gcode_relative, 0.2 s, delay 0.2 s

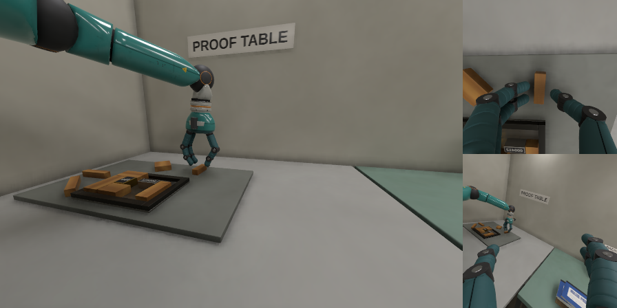R 355 -231 1268, 52 85 -7, 82 -47 33, 126, tips 0 -75 146, 12 74 147, -12 74 147. L 465 507 950, -2 6 -100, 44 -90 -6, 32, tips 0 25 145, 12 -24 147, -12 -25 147. Base. Head 46 13. Camera 174 67 1094, 68 70 -23, 72 -70 0

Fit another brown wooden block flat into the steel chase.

T2 G91 G1 X-0.1 Y0.1 Z-2.6 A0.0 B0.0 C0.0 S31.8
